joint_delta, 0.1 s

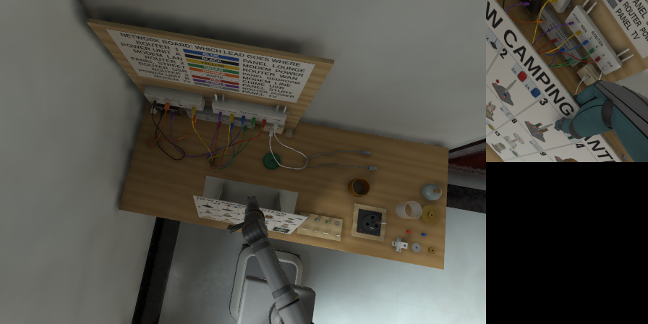R joints -13 8 22 99 -20 51 38, 443 227 285, -18 -2 -98, 98 11 -18, 0, tips 13 35 104, 17 45 105, 3 44 106. Torso joints 572. Base. Camera 406 260 1356, 19 2 -98, 19 -98 1

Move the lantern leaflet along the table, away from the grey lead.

R497513497520486469513501t501534479i499477486m501486491
